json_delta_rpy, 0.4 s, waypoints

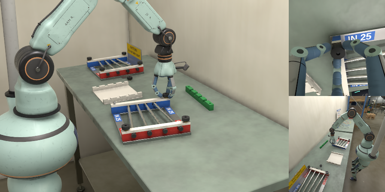R 516 15 66, 1 0 -100, -78 -63 -1, 29, tips 0 -22 145, 22 8 146, -19 12 146. Base. Camera -150 -1251 623, 38 85 -37, 91 -42 -4

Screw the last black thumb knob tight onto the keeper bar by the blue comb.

{"arm": {"position": {"x": -0.1, "y": 2.0, "z": 11.1}, "rotation": {"roll": 0.0, "pitch": 0.0, "yaw": 0.9}, "grip": 0.25, "thumb": {"thumb_x": 0.0, "thumb_y": -4.3, "thumb_z": 1.1}, "index": {"index_x": 1.1, "index_y": 4.1, "index_z": 1.1}, "middle": {"middle_x": -3.5, "middle_y": 1.3, "middle_z": 0.0}}, "base": {"forward": -0.1, "left": 0.1, "turn_left": 0.0}}
